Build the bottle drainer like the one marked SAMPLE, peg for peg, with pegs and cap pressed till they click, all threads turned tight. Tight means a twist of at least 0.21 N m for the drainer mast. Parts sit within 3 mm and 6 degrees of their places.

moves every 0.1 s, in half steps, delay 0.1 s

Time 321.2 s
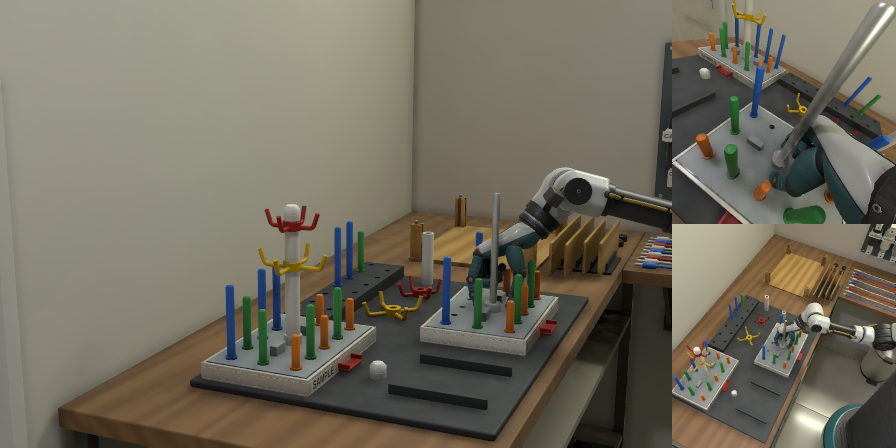C512 R569612649493595469401498515024t515520625i515573625m507544573r490540564l479539559e674575642

R500496500500464500500r500500502
R500496500499464501500
R499496499500464500500
R500496497500464500500t500501500
R500496497500462500500
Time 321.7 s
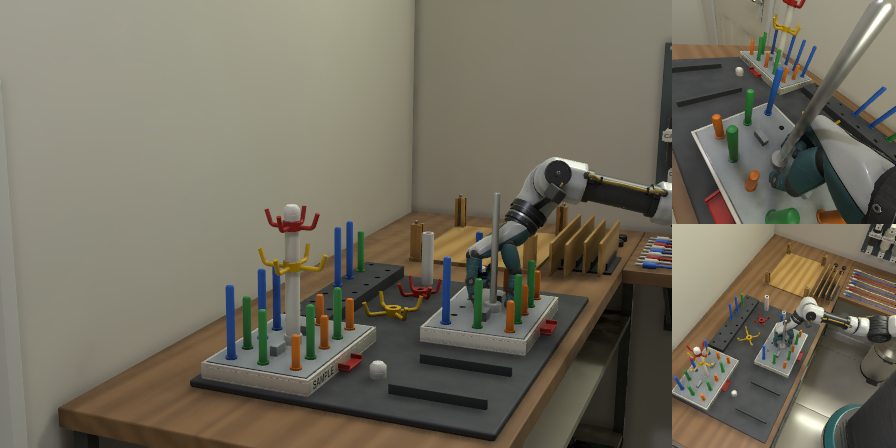C512 R569612649503595468401498484023t515520625i515573625m507544574r490540566l479539559e667568647

R500496500500462500500
R499496499500464500500
R500496497500464500500
R501496496501472501500
R503496497501484501500
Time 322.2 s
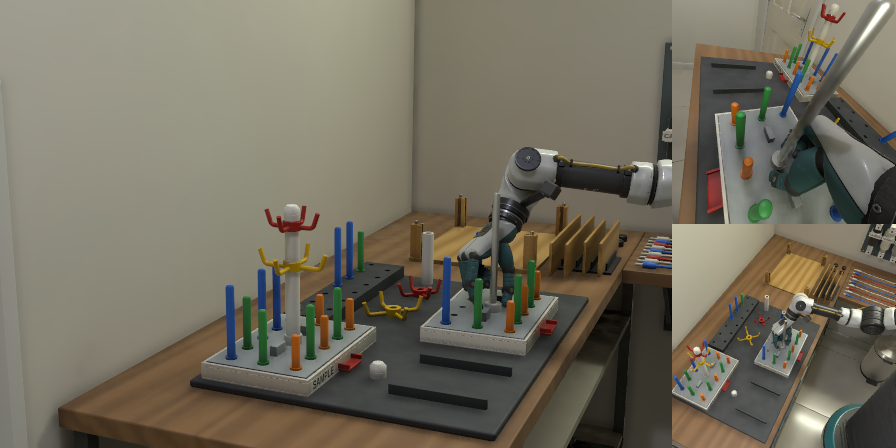C512 R569612649513595470411498455022t515521625i515573625m507544574r490540566l479539559e657557649

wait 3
Rt499499500
hold
hold
Rt500506500i500495500
hold
Ri500495500
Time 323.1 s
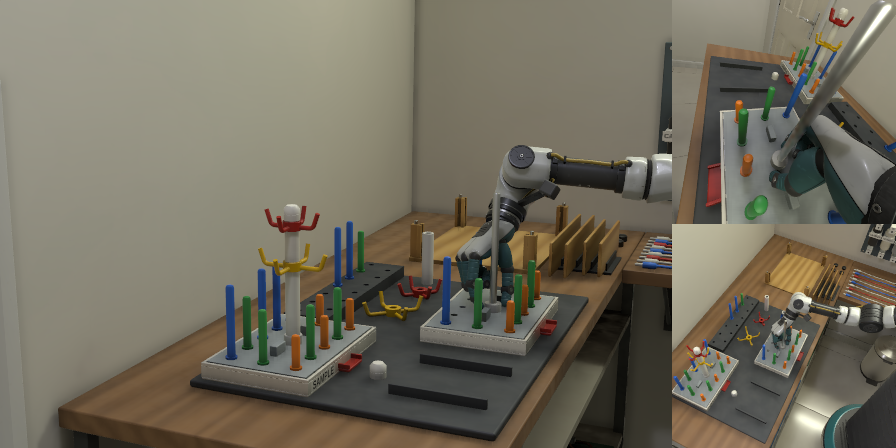C512 R569612649513595471412498453019t515523625i515571625m507544574r490540566l479539559e656556649

Rt500505500i500495500
Rt500505500i500495500
Rt500505500i500499500
R503496497t501513496i502487496m499500499r500500499l500500499
Rt502526490i504474490m500500497r500500497l500500498
Rt503535483i506465483l501500497
Rt502528489i505472489m500500497r500500497l501501497
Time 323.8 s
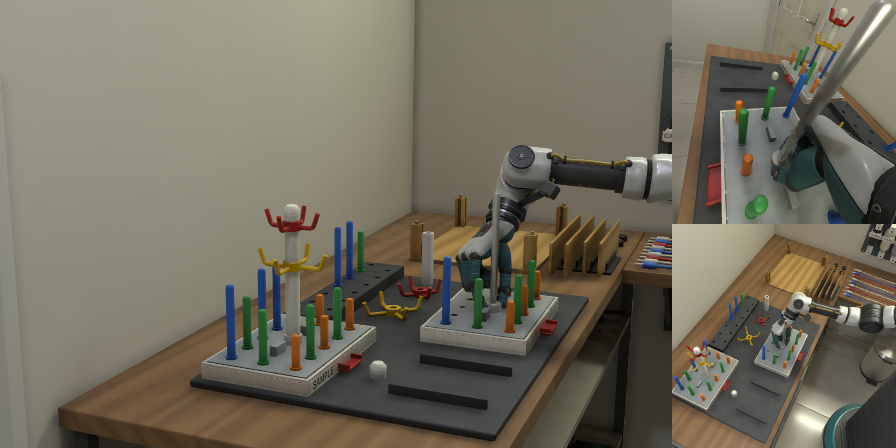C512 R569612649514595471412498453011t516529624i515565625m506544572r490540564l478539558e656556649

R503494497500508500500t501519494i503480494m500500497r500500497
R503494497499520499500t501515495i503484495m500500497r500500497l501501498
R504496498499530499500m500500497r500500497l500500498
R504496498500534500500m500500497l500500498
R504496498500536500500m500500497r500501497l500500498
